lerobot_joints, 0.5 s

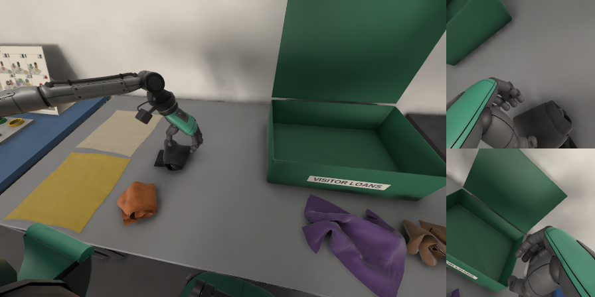R joints 90 80 -43 120 87 -88 30, 444 -301 370, 9 1 -100, 98 16 9, 32, tips 15 23 124, 21 70 126, 4 70 125, -12 71 122, -27 73 109. L joints 103 70 -106 102 102 -66 -46, 460 304 70, -9 32 -94, -25 91 33, 59, tips 15 -10 124, 21 -84 125, 4 -84 125, -13 -84 122, -27 -86 109. Torso joints 232. Base. Head 19 40. Camera 140 27 481, 63 25 -74, 32 -95 -5
{"right_j1.pos": 90.4, "right_j2.pos": 80.4, "right_j3.pos": -43.0, "right_j4.pos": 120.2, "right_j5.pos": 87.3, "right_j6.pos": -88.3, "right_j7.pos": 29.7, "right_grip.pos": 33, "right_thumb_x.pos": 15.5, "right_thumb_y.pos": 22.9, "right_thumb_z.pos": 124.2, "right_index_x.pos": 20.8, "right_index_y.pos": 69.6, "right_index_z.pos": 125.5, "right_middle_x.pos": 4.0, "right_middle_y.pos": 69.6, "right_middle_z.pos": 125.3, "right_ring_x.pos": -12.4, "right_ring_y.pos": 70.8, "right_ring_z.pos": 121.9, "right_little_x.pos": -27.2, "right_little_y.pos": 72.6, "right_little_z.pos": 109.3, "left_j1.pos": 103.3, "left_j2.pos": 70.0, "left_j3.pos": -105.9, "left_j4.pos": 102.2, "left_j5.pos": 102.1, "left_j6.pos": -66.2, "left_j7.pos": -46.3, "left_grip.pos": 62, "left_thumb_x.pos": 14.8, "left_thumb_y.pos": -9.7, "left_thumb_z.pos": 124.5, "left_index_x.pos": 21.5, "left_index_y.pos": -84.0, "left_index_z.pos": 125.1, "left_middle_x.pos": 4.0, "left_middle_y.pos": -84.0, "left_middle_z.pos": 125.1, "left_ring_x.pos": -12.9, "left_ring_y.pos": -84.2, "left_ring_z.pos": 121.7, "left_little_x.pos": -27.4, "left_little_y.pos": -86.3, "left_little_z.pos": 109.4, "t1.pos": 231.6, "forward.pos": 0.0, "left.pos": 0.0, "turn_left.pos": 0.0, "pan.pos": 19.0, "tilt.pos": 40.1}

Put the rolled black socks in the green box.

{"right_j1.pos": 90.4, "right_j2.pos": 80.3, "right_j3.pos": -43.0, "right_j4.pos": 120.2, "right_j5.pos": 87.3, "right_j6.pos": -88.3, "right_j7.pos": 29.8, "right_grip.pos": 33, "right_thumb_x.pos": 15.4, "right_thumb_y.pos": 23.3, "right_thumb_z.pos": 124.2, "right_index_x.pos": 20.7, "right_index_y.pos": 69.4, "right_index_z.pos": 125.5, "right_middle_x.pos": 4.0, "right_middle_y.pos": 69.7, "right_middle_z.pos": 125.2, "right_ring_x.pos": -12.4, "right_ring_y.pos": 70.8, "right_ring_z.pos": 121.8, "right_little_x.pos": -27.2, "right_little_y.pos": 72.7, "right_little_z.pos": 109.3, "left_j1.pos": 97.9, "left_j2.pos": 69.4, "left_j3.pos": -106.6, "left_j4.pos": 100.0, "left_j5.pos": 101.9, "left_j6.pos": -60.1, "left_j7.pos": -49.4, "left_grip.pos": 55, "left_thumb_x.pos": 14.8, "left_thumb_y.pos": -12.9, "left_thumb_z.pos": 124.5, "left_index_x.pos": 20.8, "left_index_y.pos": -80.5, "left_index_z.pos": 125.1, "left_middle_x.pos": 4.0, "left_middle_y.pos": -81.7, "left_middle_z.pos": 125.2, "left_ring_x.pos": -12.9, "left_ring_y.pos": -79.7, "left_ring_z.pos": 121.7, "left_little_x.pos": -27.4, "left_little_y.pos": -82.8, "left_little_z.pos": 109.4, "t1.pos": 231.6, "forward.pos": 0.0, "left.pos": 0.0, "turn_left.pos": 0.0, "pan.pos": 18.9, "tilt.pos": 40.1}
